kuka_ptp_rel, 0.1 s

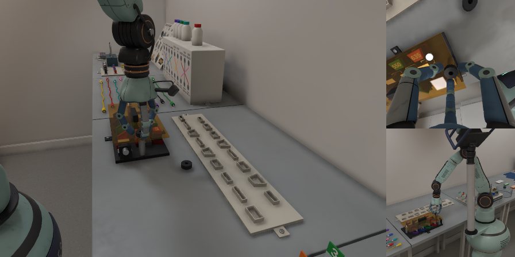R joints -39 14 128 -9 33 -169, 277 229 85, 0 -1 -100, -82 -58 0, 34, tips 0 -25 147, 22 12 147, -22 12 147. Torso joints 283. Base. Camera 185 -399 393, 32 84 -43, 94 -35 3

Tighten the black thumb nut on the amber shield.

PTP_REL {A1 0.00, A2 0.01, A3 -0.01, A4 0.00, A5 0.01, A6 0.42}
GRIP(25.6)
SET_thumb({thumb_x 0.0, thumb_y 2.5, thumb_z 0.0})
SET_index({index_x -2.6, index_y -1.0, index_z 0.0})
SET_middle({middle_x 2.1, middle_y -1.0, middle_z 0.0})
